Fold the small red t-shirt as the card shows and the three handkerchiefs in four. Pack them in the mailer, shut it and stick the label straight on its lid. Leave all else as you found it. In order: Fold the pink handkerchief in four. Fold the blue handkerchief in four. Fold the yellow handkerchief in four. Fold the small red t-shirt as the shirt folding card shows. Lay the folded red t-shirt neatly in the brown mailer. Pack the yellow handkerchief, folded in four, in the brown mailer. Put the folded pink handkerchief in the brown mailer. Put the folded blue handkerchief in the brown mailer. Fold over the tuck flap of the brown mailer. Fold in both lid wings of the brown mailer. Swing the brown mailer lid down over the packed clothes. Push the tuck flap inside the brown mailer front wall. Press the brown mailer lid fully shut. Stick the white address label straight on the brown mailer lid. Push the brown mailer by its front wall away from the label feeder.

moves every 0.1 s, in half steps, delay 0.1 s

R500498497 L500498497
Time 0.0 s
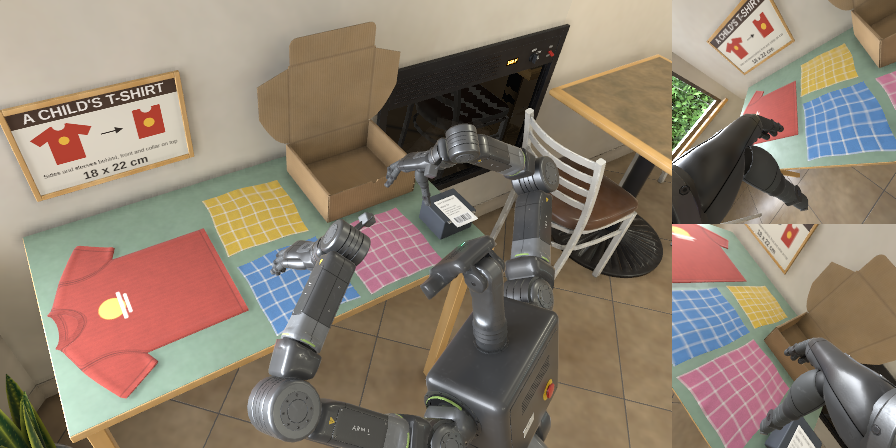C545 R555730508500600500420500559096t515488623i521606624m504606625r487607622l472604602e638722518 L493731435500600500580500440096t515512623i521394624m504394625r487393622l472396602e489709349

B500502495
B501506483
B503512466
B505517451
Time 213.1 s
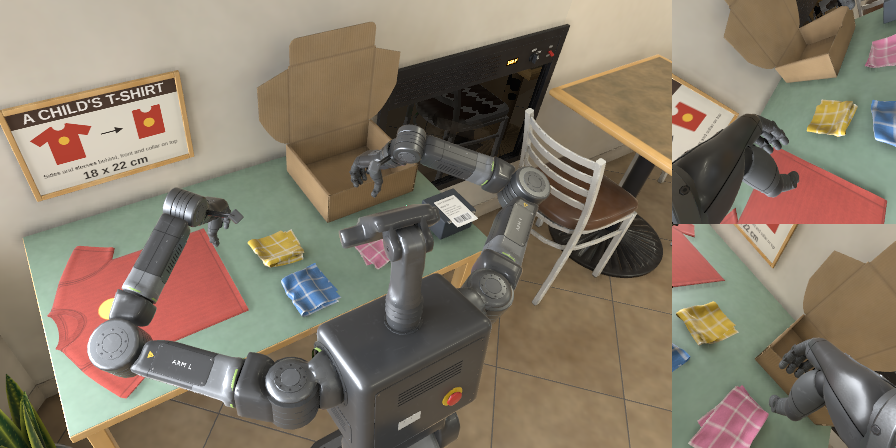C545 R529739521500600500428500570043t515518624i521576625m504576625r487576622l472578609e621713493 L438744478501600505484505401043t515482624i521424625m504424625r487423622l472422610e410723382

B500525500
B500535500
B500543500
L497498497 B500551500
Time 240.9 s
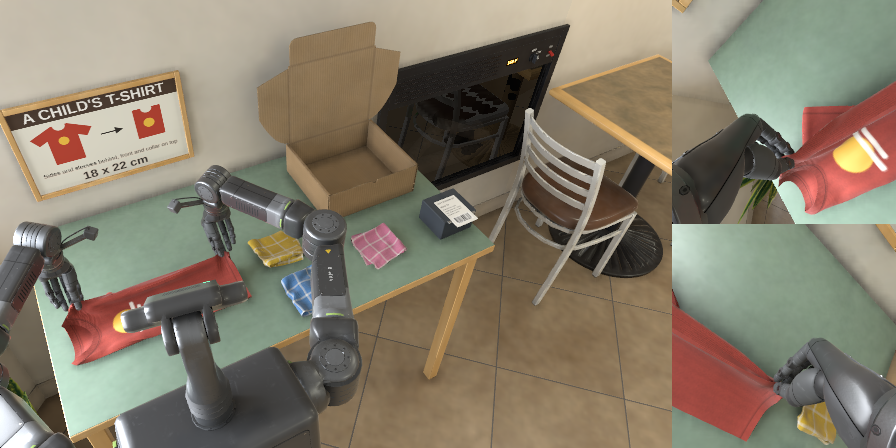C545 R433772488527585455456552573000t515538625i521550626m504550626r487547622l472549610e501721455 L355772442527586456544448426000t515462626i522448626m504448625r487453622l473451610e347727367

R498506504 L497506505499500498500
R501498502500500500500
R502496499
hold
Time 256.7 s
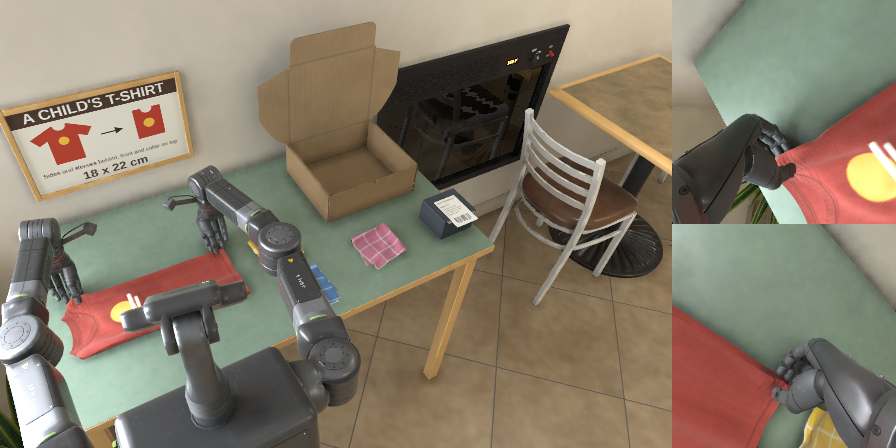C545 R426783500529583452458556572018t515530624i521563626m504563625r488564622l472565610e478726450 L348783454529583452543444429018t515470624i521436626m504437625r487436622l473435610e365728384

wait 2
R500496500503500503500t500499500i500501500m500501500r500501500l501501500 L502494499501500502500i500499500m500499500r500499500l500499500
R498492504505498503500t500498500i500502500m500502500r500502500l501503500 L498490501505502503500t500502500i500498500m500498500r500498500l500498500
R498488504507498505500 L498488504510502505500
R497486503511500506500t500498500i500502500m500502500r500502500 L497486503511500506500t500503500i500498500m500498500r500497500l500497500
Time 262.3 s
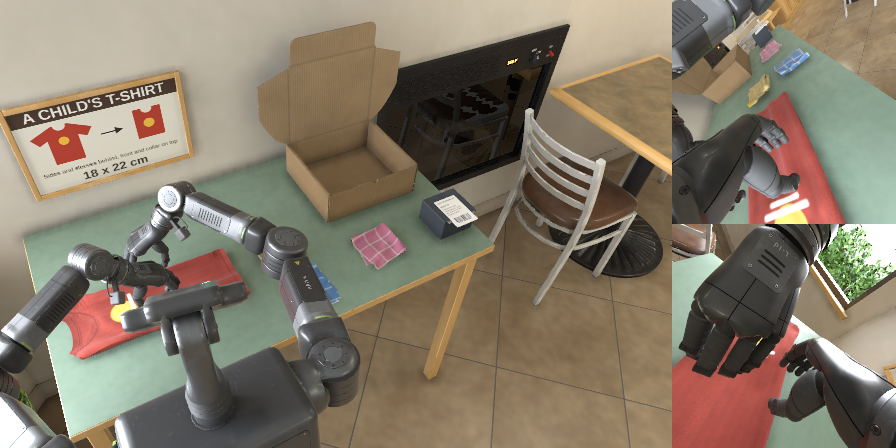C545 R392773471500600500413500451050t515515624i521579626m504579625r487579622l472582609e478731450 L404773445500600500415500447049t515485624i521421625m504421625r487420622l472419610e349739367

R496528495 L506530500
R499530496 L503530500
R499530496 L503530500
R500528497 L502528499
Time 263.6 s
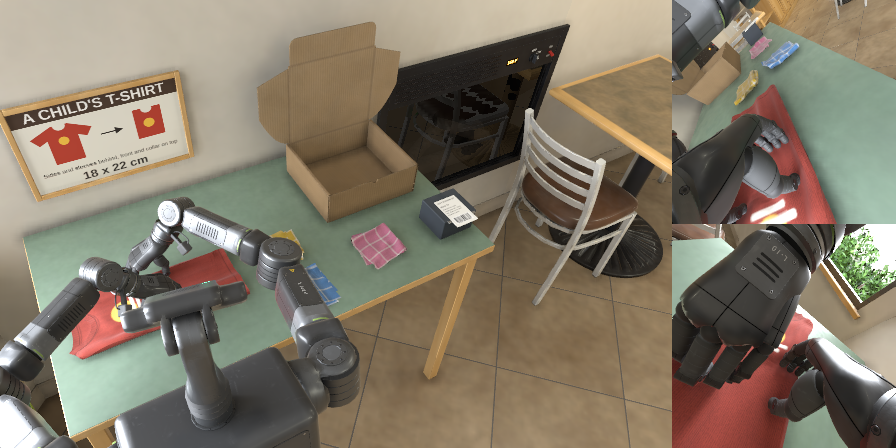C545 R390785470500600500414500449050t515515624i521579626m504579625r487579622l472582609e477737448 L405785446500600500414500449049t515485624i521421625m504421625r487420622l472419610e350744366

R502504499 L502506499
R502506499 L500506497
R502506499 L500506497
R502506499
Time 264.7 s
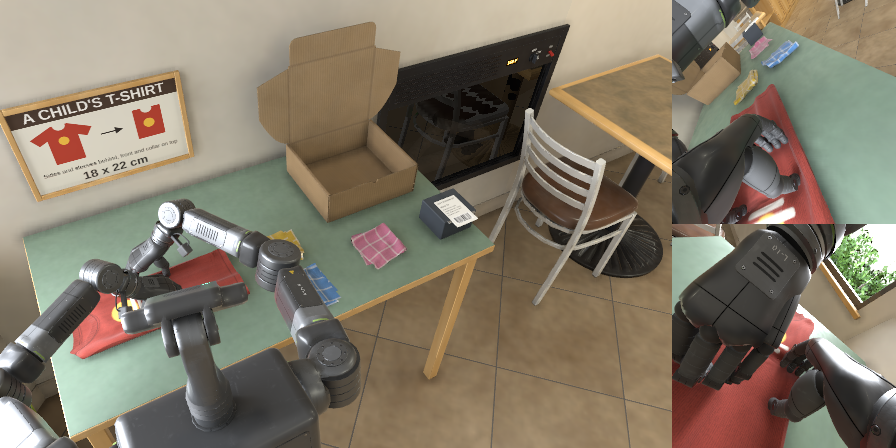C545 R390785470499600500414499449050t515514624i521579625m504578625r487579622l472582609e477737448 L405785446500600501414500449049t515486625i521421625m504421625r487420622l472419610e351745366

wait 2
R502506499i501499499
Lt500501500
Rt502500500 Li501498500
Rm500503501
Ri500500501m500504501 Lt500501499
Lm499499501
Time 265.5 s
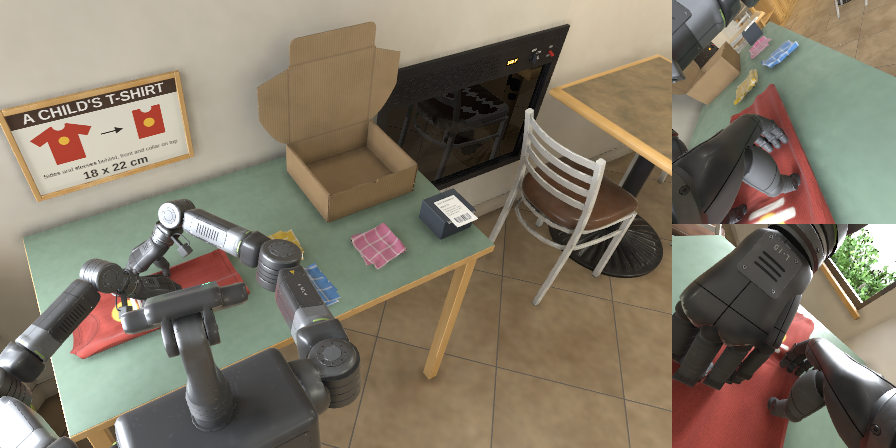C545 R390785470499600500414499449050t515514624i521579625m504579625r487579622l472582609e477737448 L405785446500600501414500449050t515486624i521421625m504421625r487420622l472419610e351745366

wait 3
Rt500505500i500495500m500496500r500495500l500496500 Lt500495500i500504500m500505500r500505500l500503500
Li500505500
Ri500495500m500495500r500495500l500496500 L500506497m500505500r500505500l500503500
Rt500504500i500494500m500496500r500494500l500496500 Lt500496500i500504500m500505500r500505500l500503500
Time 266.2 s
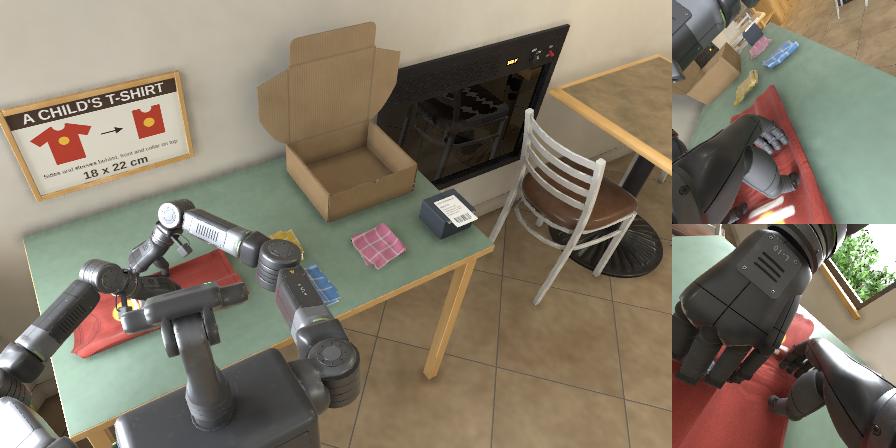C545 R390785470499600500414499449043t515518624i521576626m504575625r487575622l472578609e477737448 L405785446500600501414500449043t515483624i521425625m504425625r487425622l472422610e351745366

Rt500504500m500496500r500494500l500496500 Li500504500m500505500r500505500l500503500
Ri500494500m500496501r500494500l500496500 Lt500496500i500504500m500505500r500505500l500503500
Rt500504500i500494500m500496501r500494500l500496500 Li500504500m500505500r500505500l500503500
Rt500504500i500494500m500496501r500494500l500495500 Lt500496500i500504500m500504500r500505500l500503500
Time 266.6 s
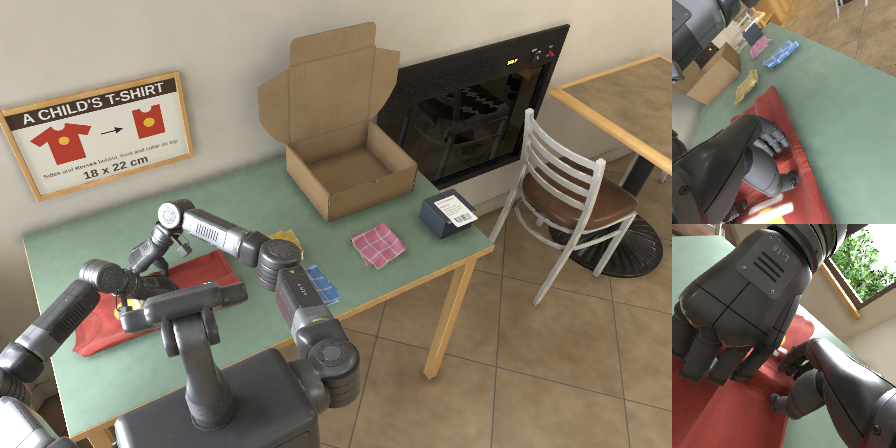C545 R390785470499600500414499449035t515520624i521570626m504570625r487567622l472573609e477737448 L405785446500600501414500449035t515480624i521429625m504430625r487431622l472425610e351745366

R503508500t500505500i500493500m500495500r500494500l500495500 Lt500496500i500504500m500504500r500505500l500504500
Rt500505500i500493500m500495500r500494500l500495500 L499508498t500496500i500504500m500504500r500505500l500504500
Rt500505500i500493499m500495500r500494500l500495500 Lt500496500i500504500m500504500r500505500l500505500
R504506499t500505500i500493499m500496500r500494500l500494500 L500506497t500496500i500504500m500504500r500505500l500506500
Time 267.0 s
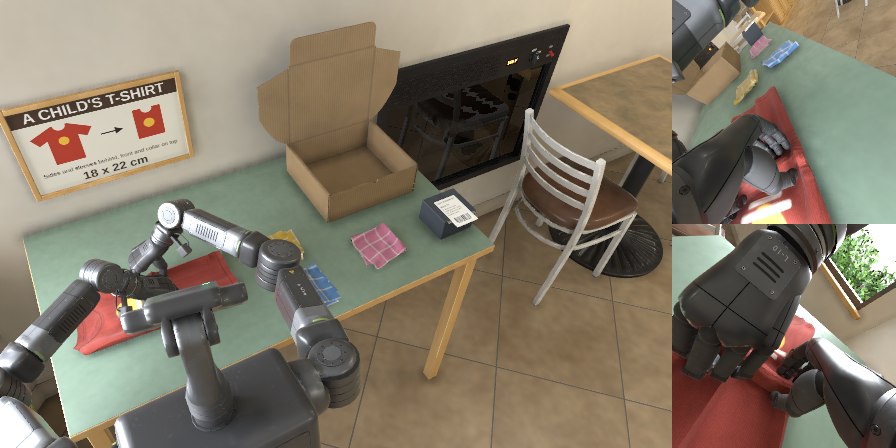C545 R390785470499600500414499449024t515525625i521563626m504563625r487559622l472566610e477737448 L405785446500600500414500449028t515477624i521434625m504435625r487438622l472430610e351745366

Rt500506500i500493500m500496501r500494500l500494500 Lt500496500i500504500m500504500r500505500l500506500
Rt500506500m500496501r500494499l501494500 Lt500495500i500504500m500504500r500506500l501506499
Rt500507500i500494500m500496501r500494499l501494500 Li500504500m500504500r500506500l501507499
Rt500507499i500492499m500495500r500494500l500494500 Lt501495500i500504500m500504500r500506500l500506500
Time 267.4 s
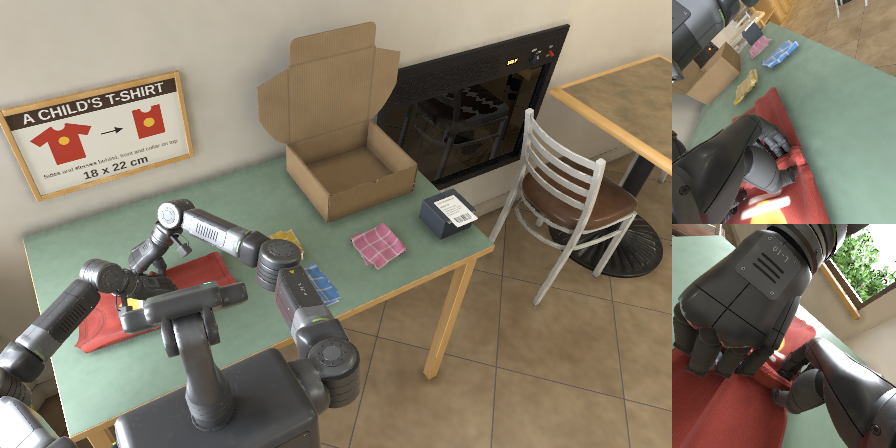C545 R390785470499600500414500449013t515529625i522557626m504558625r487552622l473559610e477737448 L405785446500600500414500449019t514474624i521439625m504440625r487445622l473439609e351745366

Rt500508499i500492499m500495500r500495500l500494500 Lt501495500i500504500m500504500r500506500
Rt500508499i499492498m500495500l500494500 Lt501494500i500504500m500504500r500506500l500505500
Rt500503500i499493498m500495500l500494500 Lt500494500i500504500m500504500r500505499l500506500
Rt500502499i499497499m500494500 Lt500494500i500504500m500504500l500506500
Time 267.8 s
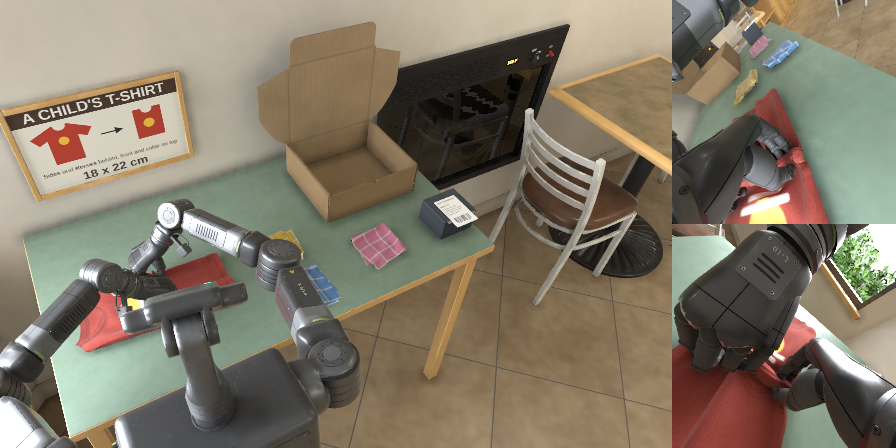C545 R390785470499600500414500449007t515531625i521552626m504553626r487548622l472551610e477737448 L405785446500600500414500449011t515470625i521444625m504445625r487451622l472445609e351745366

Rm500494499 Lt500493499i500504500m500504500l500505500
Rt500510498i499495499m500498499 Lt501497499i500505500m500505500l501504500
Rt501519496i499492497m500498498 Li500505500m500505500
Rt502526492i499488495m501496497 Li500506499m500506500
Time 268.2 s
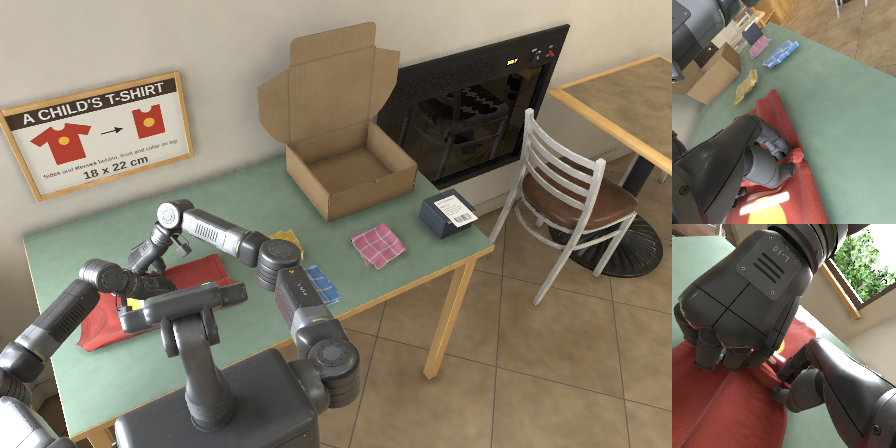C545 R390785470499600500414500449005t515531625i521551626m504552626r487548622l472549610e477737448 L405785446500600500414500449007t514469625i521448626m503448626r487452622l472451610e351745366

Rt502526491i499486495m501494497 Lt501493499i500503499m501502499
R503506500 Lt502484496i499506497m501503498
Lt502477493i499510496m501505497
Rt502525491m500493497 Lt503475492i499512495
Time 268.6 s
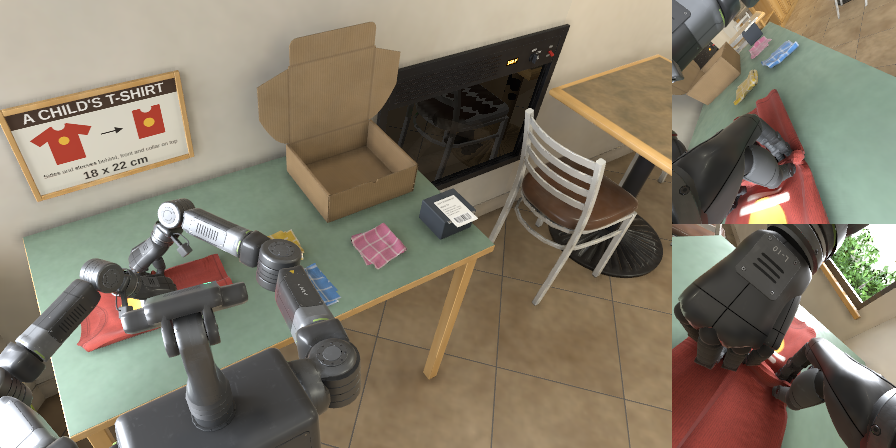C545 R390785470499600500414500449004t515532625i522550626m505552626r487548622l472549610e477737448 L405785446500600500414500449004t514468625i521449626m504449626r487452621l473451609e351745366

Rt502526491
Ri498486495 Lm500507497
Rm500493497
hold
hold
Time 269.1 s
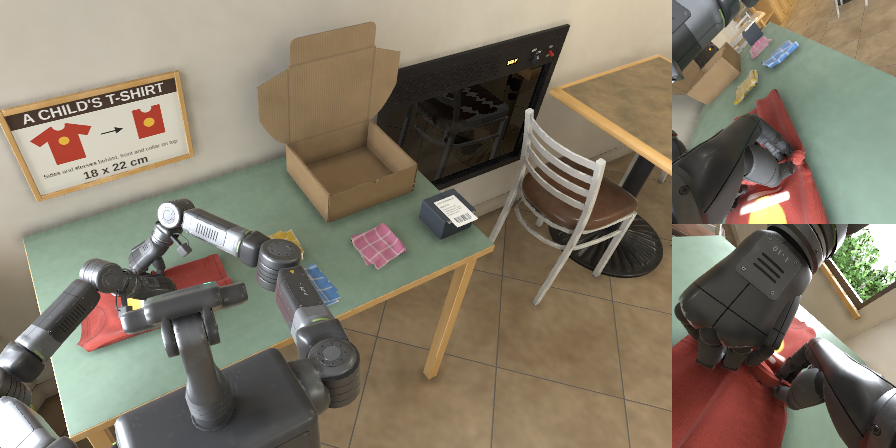C545 R390785470499600500414500449003t515532625i524550626m504552626r487548622l472549610e477737448 L405785446500600501414500449003t515467625i523450626m503449626r487452622l473451609e351745366

Rm501492497
R503508500
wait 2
R504500499 L500500497
R504494499 L500492497
R504484499m500492496 L500482497i497512495m501508496
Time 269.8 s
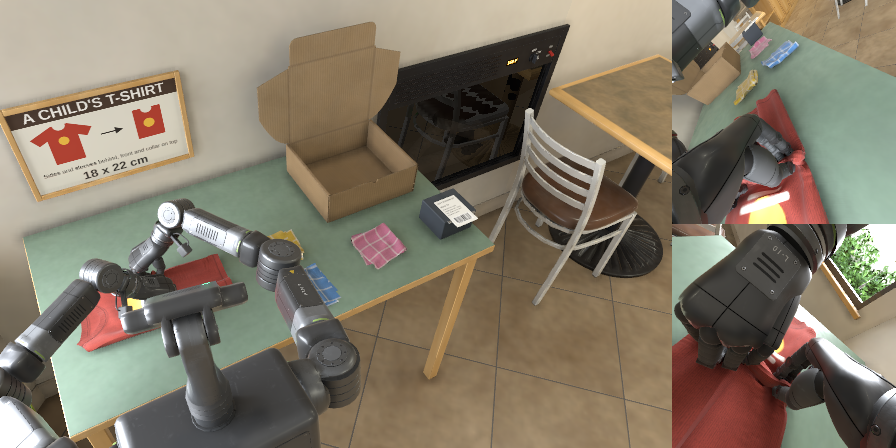C545 R390785470500600500414500449003t515533625i525550626m504552626r487548622l472549610e477737448 L405785446500600500414500449003t515467625i523450626m503449626r487452622l473451609e350745366

R503476497 L500474497t502477492
R503470497t502526491 L500470497
R503468497 L500468497t502477492
R503470497 L502470499
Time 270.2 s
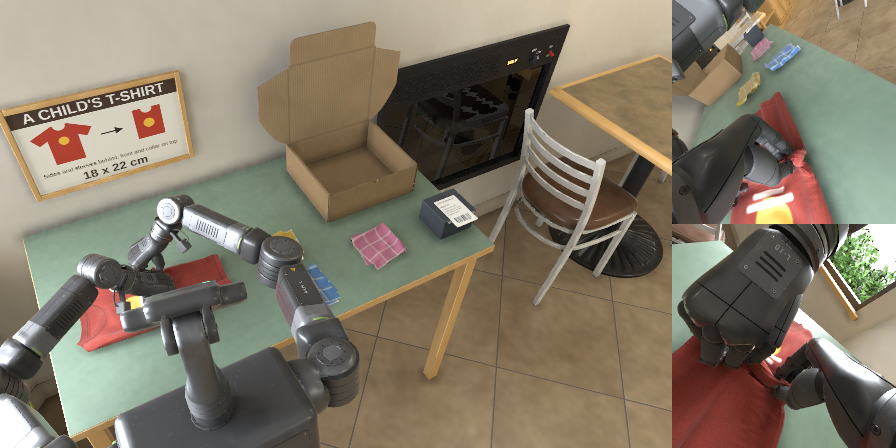C545 R391780470500600500414500449003t515533625i525550626m503552626r487548622l472549610e478735449 L405780446500600500414500449002t515466625i523449626m503449626r487452622l473451609e350742367

R503472497 L502472499
R503478500 L502476499
R503480500 L502480499
hold
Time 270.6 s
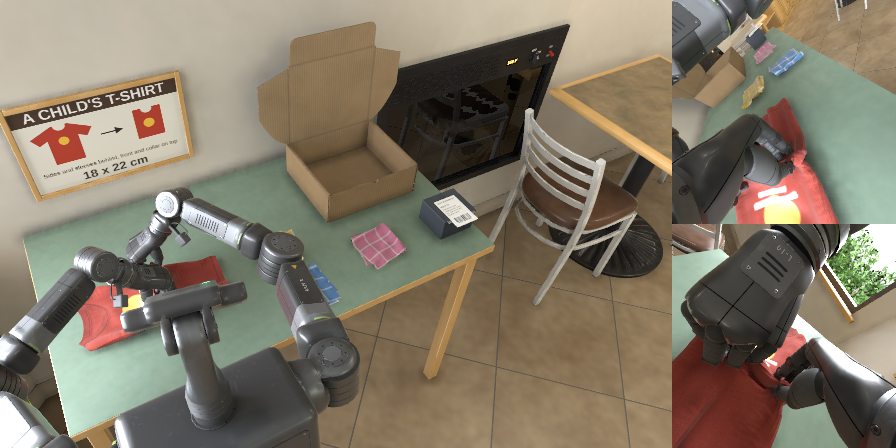C545 R391775470500600500414500449003t515533625i525550626m503552626r487548622l472549610e478732449 L405775446500600500414500449002t515466625i523449626m503449626r487452622l473451609e350740367

L502496499
hold
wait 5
R500488497 L502490499
R500478497 L502480499
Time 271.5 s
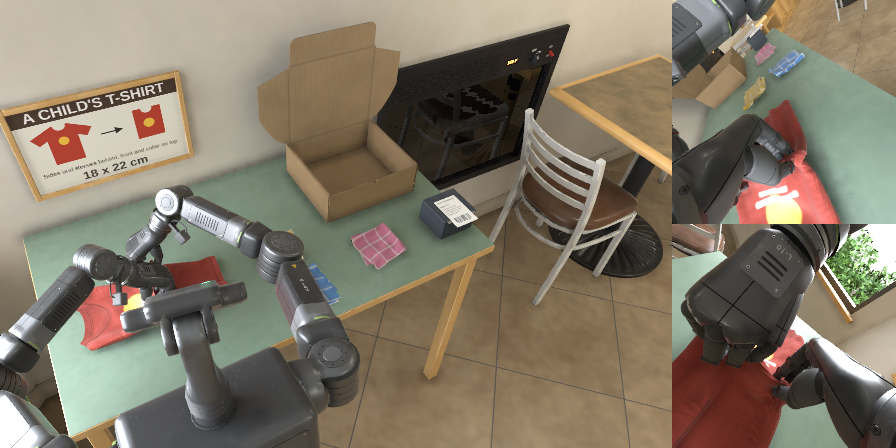C545 R391774470500600500414500449003t515533625i525550626m503552626r487548622l472549610e478732449 L405774446500600500414500449002t515466625i523449626m503449626r487452622l473451609e350740368

R503472497 L502474499
R503474497 L502472496
R503470497 L503470497
R500466497 L502466499501502502500
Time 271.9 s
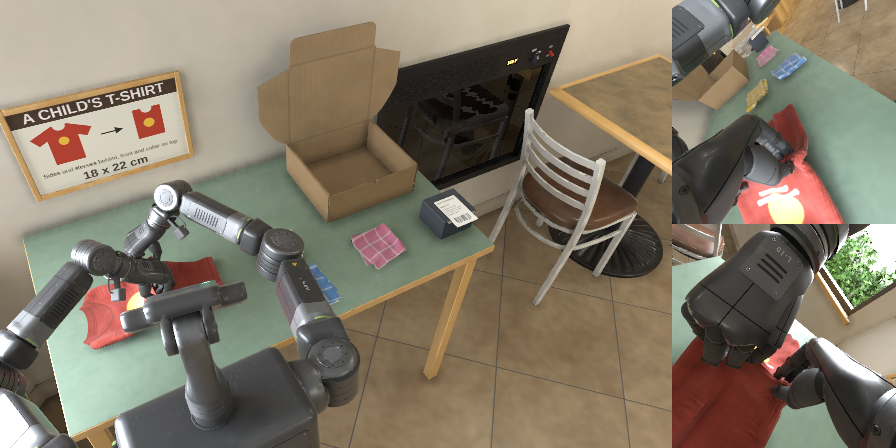C545 R391769470500600500414500449003t515533625i525550626m503552626r487548622l472549610e478729450 L405769446500600500414500449002t515466625i523449626m503449626r487452622l473451609e350737368

R500464497 L502464499
R502462496 L500462497e500476503
R503460497 L502462496
R503458497501500502500 L502460496
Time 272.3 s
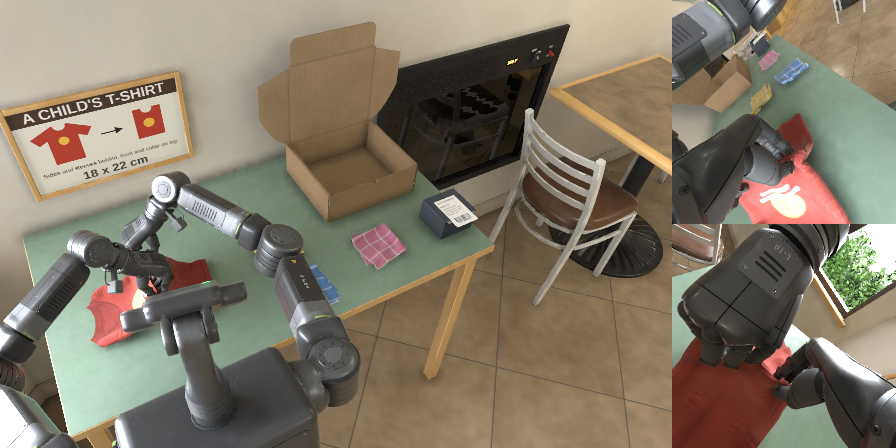C545 R391761470500600500414500449003t515533625i525550626m503552626r487548622l472549610e477725449 L405761446499600500414500450002t515466625i523449626m503449626r487452622l473451609e350732369

R502460496e494474500 L503458497
R502456496 L503456497
R502454496 L503454497503500500500
R503452495 L502452496
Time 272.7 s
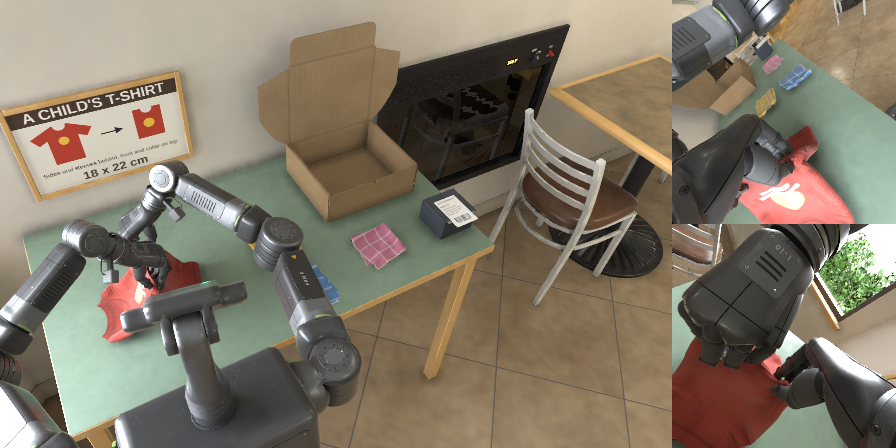C545 R391752470499600501414500449003t515533625i525550626m503552626r487548622l472549610e477720449 L405753445499600501414500449002t515466625i523449626m503449626r487452622l473451609e350728370

R503452495503500500500 L503452495
R503452495 L503452495
R505452493501502502500 L505452493501500502500
R506450492501502502500 L506450492e503468503
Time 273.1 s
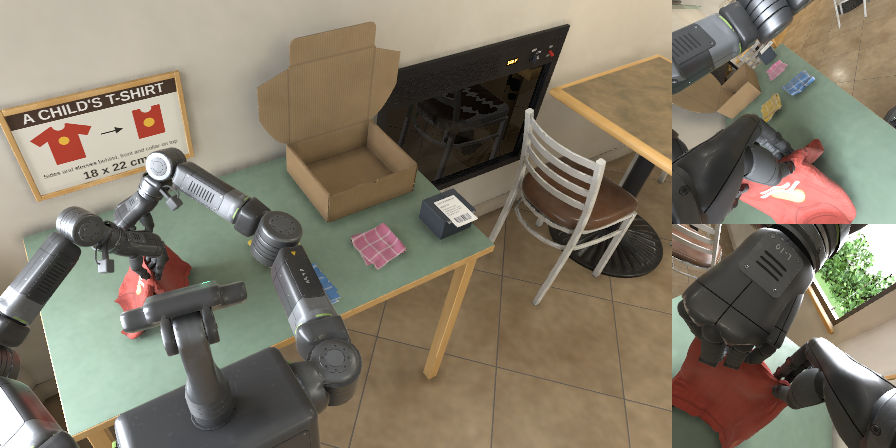C545 R391743469499600502414500449003t515533625i525550626m503552626r487548622l472549610e476715449 L405743445499600502414500450002t515466625i523449626m503449626r487452622l473451609e351723371

R508450491501502502500 L506450489501500502500
R506450489501502502500 L506450489501500502500
R506450489501502502500 L506450489503500500500
R508452488503502500500e503470495 L506452489503500500500
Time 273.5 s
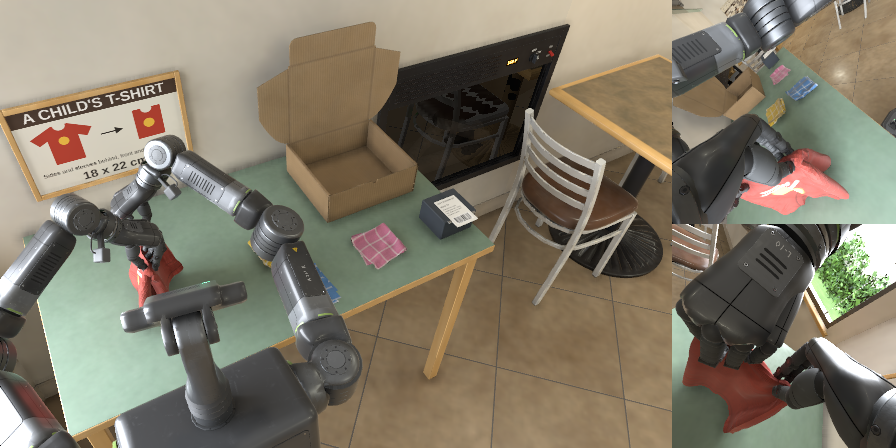C545 R392732467498600503413499451003t515533625i525550626m503552626r487548622l472549610e477710448 L407732443498600503414500450002t515466625i523449626m503449626r487452622l473451609e351717371

R506452489503502500500e499468493 L505452490
R506452492501502502500e498472491 L506452492501500502500
R506456492501502502500 L506456492503500503500
R506456492 L505456493
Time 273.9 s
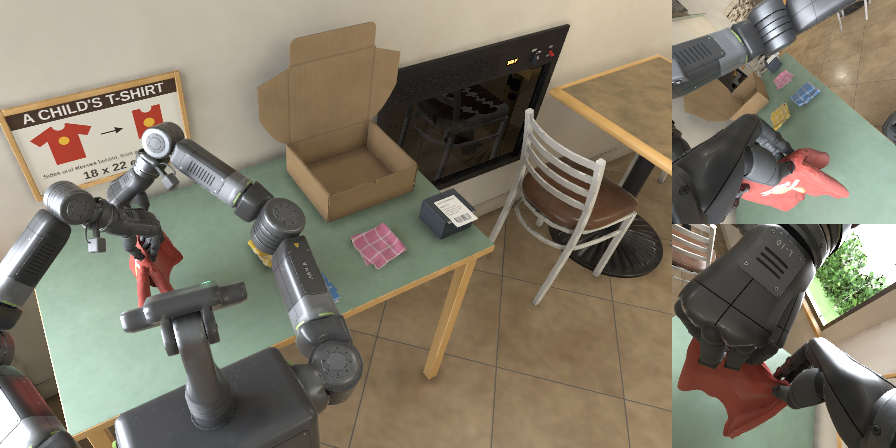C545 R393723466497600504412500452003t515533625i525550626m503552626r487548622l472549610e478704447 L407723441497600505414500450002t515466625i523449626m503449626r487452622l473451609e353711372

R503456492501502502500 L503458492
R503458492501502502500 L503458492501500502500
R505460493503502500500 L505458493
R506462495 L505460493
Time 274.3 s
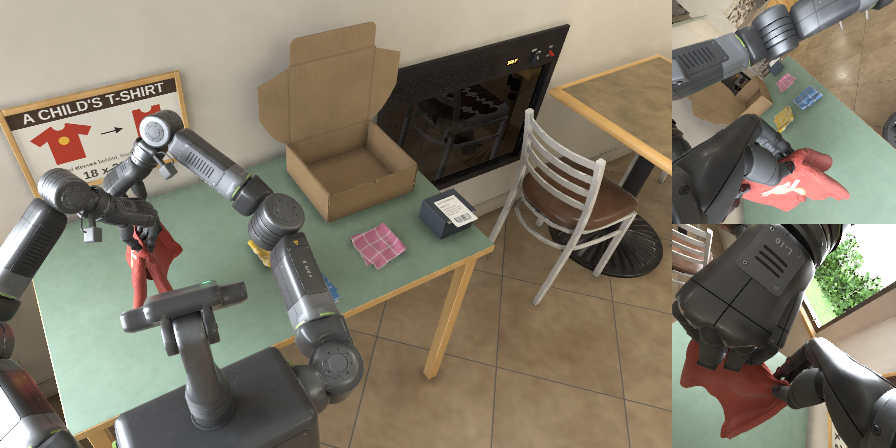C545 R394714464497600505412499453003t515533625i525550626m503552626r487548622l472549610e477699445 L408714440496600506414500450002t515466625i523449626m503449626r487452622l473451609e354706372

R503464495501502502500 L503464495501500502500
R503466495 L503468495
R503468495501502502500 L503470495503500500500
R503470495 L503470495
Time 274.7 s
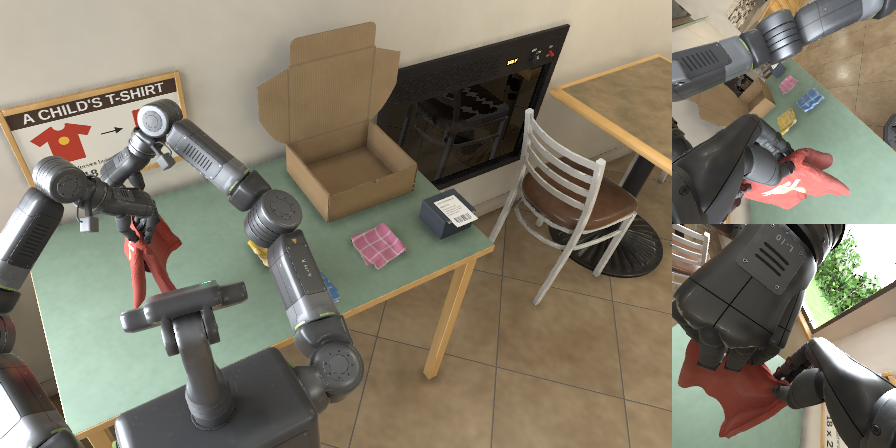C545 R394707464496600506411499454003t515533625i525550626m503552626r487548622l472549610e475695443 L408707440496600506414500450002t515466625i523449626m503449626r487452622l473451609e356702373

R503476495 L503474495
R503478495503500500500 L505476496501500502500
R505486496 L503486497
hold
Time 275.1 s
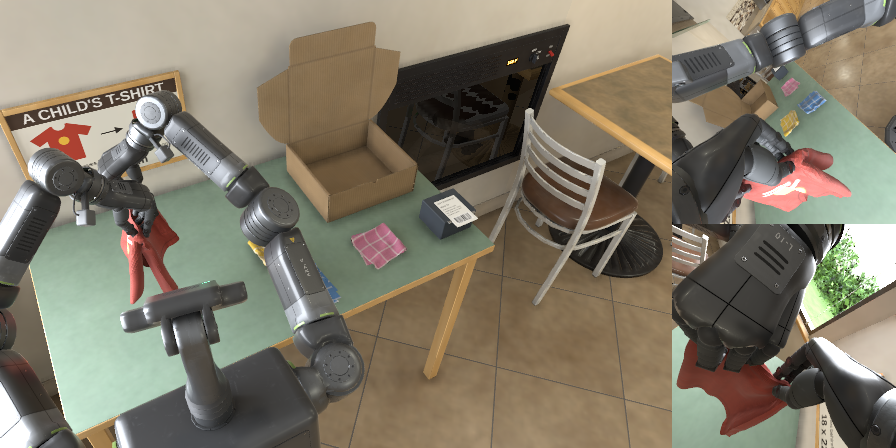C545 R394702463496600507411499455003t515533625i525550626m503552626r487548622l472549610e474692441 L409702439496600508414500450002t515466625i523449626m503449626r487452622l473451609e357699373

L500498497
hold
hold
hold
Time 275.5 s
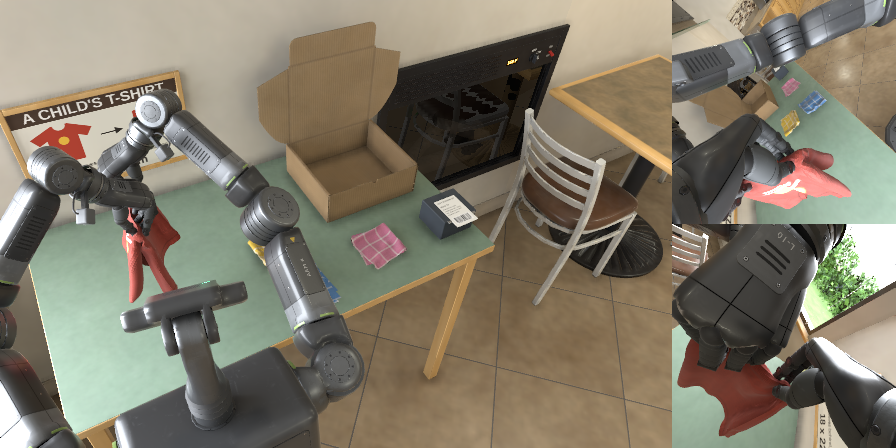C545 R395702463496600507411500455003t515533625i525550626m503552626r487548622l472549610e475692441 L409702439496600508414500450002t515466625i523449626m503449626r487452622l473451609e357699373

hold
hold
L502498499
hold
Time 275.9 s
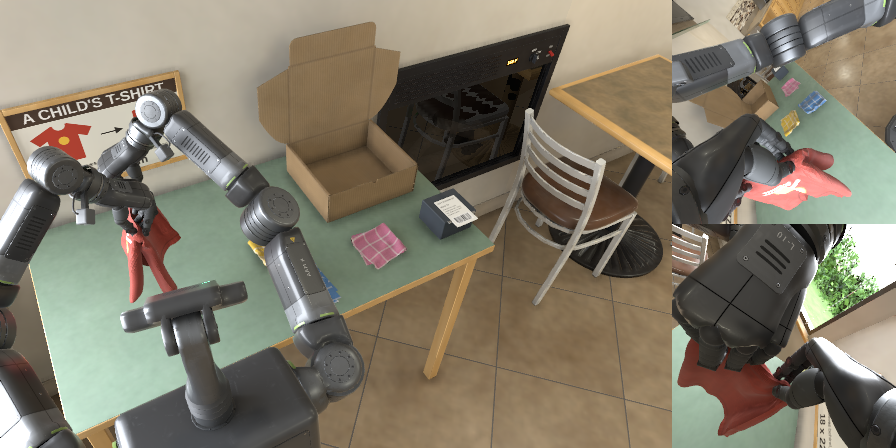C545 R395702463496600507411499455003t515533625i525550626m503552626r487548622l472549610e475692441 L409702439496600508414500450002t515466625i523449626m503449626r487452622l473451609e357699373

hold
hold
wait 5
R492502494498500501500 L493500495498500501500e495496491
R482506492498500504500 L484504490e490496488
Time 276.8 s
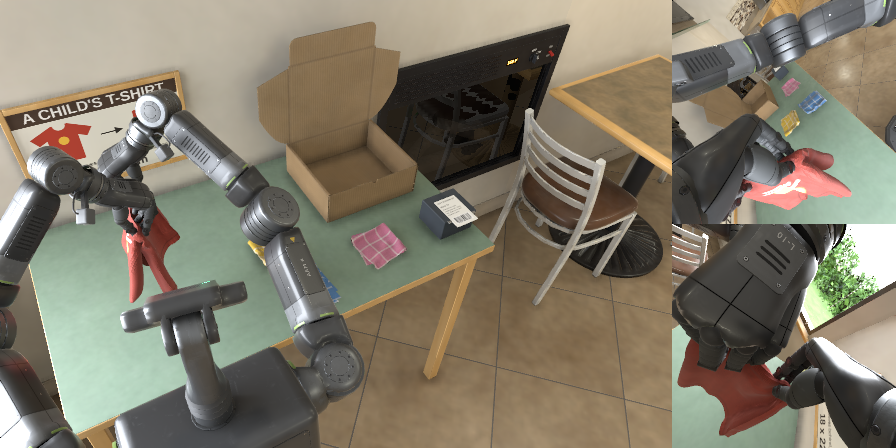C545 R395702463496600507411499455003t515533625i525550626m503552626r487548622l472549610e474692441 L409702439496600508414500450002t515466625i523449626m503449626r487452622l473451609e357699372

R477508488498502504500 L475508487498498504500e487502488
R474510488498502504500 L471512488500498506500e486508491
R470510487500500506500 L468510488500500506500
R467510484500500506500 L467510486498500504500
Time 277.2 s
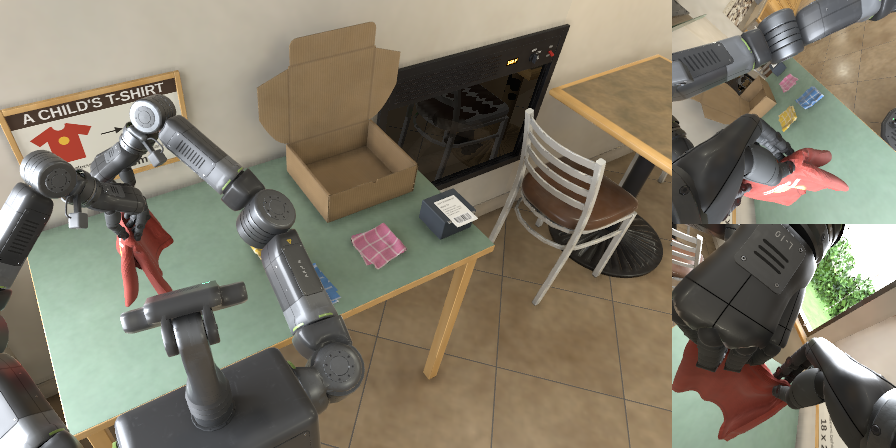C545 R389704461493600506410496456003t515533625i525550626m503552626r487548622l472549610e471694441 L403704437493599507414497449002t515466625i523449626m503449626r487452622l473451609e354700369

R464512483498502507500 L464512483497498505500
R461514483498502507500 L461514483498498507500
R460516484498502507500 L461516483498500507500
R459516483497502508500 L459516483497500508500
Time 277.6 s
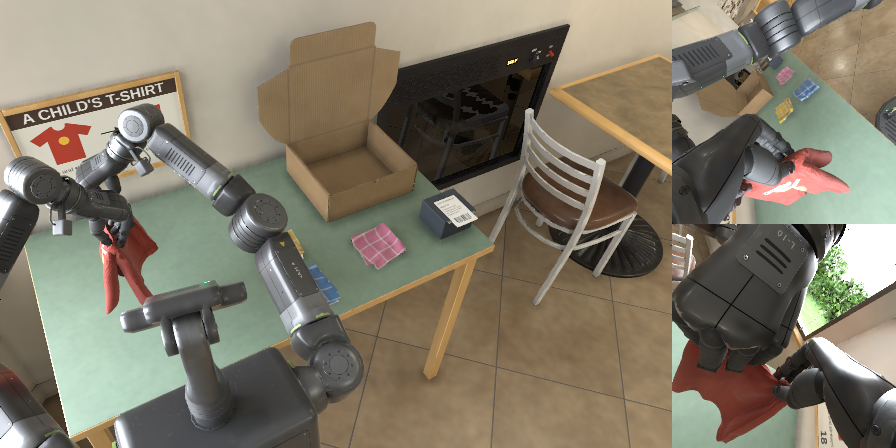C545 R380707458488599505410491457003t515533625i525550626m503552627r487548622l472549610e467697439 L394708434488599505415493448002t515466625i523449626m503449626r487452622l473451609e350702365

R459516483497502508500e477506488 L459514483497498508500
R460516482498502507500e477502486 L460514484498498507500
R461514483498500507500e476500481 L461514483498498507500
R463514482498500507500e474500483 L463514482498498507500
